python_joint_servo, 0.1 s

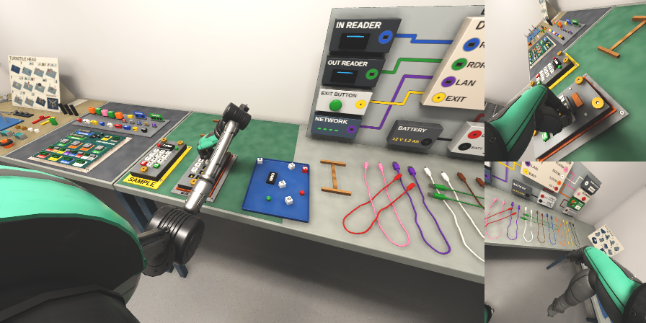R joints 118 106 -67 134 -89 103 -137, 288 -399 362, -1 1 -100, 94 -34 -1, 96, tips 15 -12 123, 21 106 124, 4 106 125, -13 107 122, -28 104 102. L joints 35 13 6 82 -31 -111 77, 504 441 55, 2 0 -100, 19 -98 0, 0, tips 14 -40 125, 16 -52 126, 7 -43 73, -10 -40 65, -21 -39 59. Torso joints 321. Base. Camera 95 46 506, 64 43 -64, 54 -84 -3
right.servo_j([2.057, 1.855, -1.173, 2.336, -1.553, 1.796, -2.389])
right.gripper.move(0.096)
right.move_thumb(0.015, -0.012, 0.123)
right.move_index(0.021, 0.106, 0.124)
right.move_middle(0.004, 0.106, 0.125)
right.move_ring(-0.013, 0.107, 0.122)
right.move_little(-0.028, 0.104, 0.102)
left.servo_j([0.611, 0.223, 0.102, 1.434, -0.547, -1.934, 1.346])
left.gripper.move(0.000)
left.move_thumb(0.014, -0.040, 0.125)
left.move_index(0.016, -0.052, 0.126)
left.move_middle(0.007, -0.043, 0.073)
left.move_ring(-0.010, -0.040, 0.065)
left.move_little(-0.021, -0.039, 0.059)
torso.move(0.321)
base.move(0.000, 0.000, 0.000)

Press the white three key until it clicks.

right.servo_j([2.056, 1.850, -1.172, 2.335, -1.554, 1.797, -2.385])
left.servo_j([0.606, 0.222, 0.103, 1.425, -0.545, -1.927, 1.350])
left.move_thumb(0.016, -0.048, 0.122)
left.move_index(0.018, -0.045, 0.123)
left.move_middle(0.007, -0.043, 0.069)
left.move_ring(-0.010, -0.040, 0.062)
left.move_little(-0.021, -0.039, 0.056)
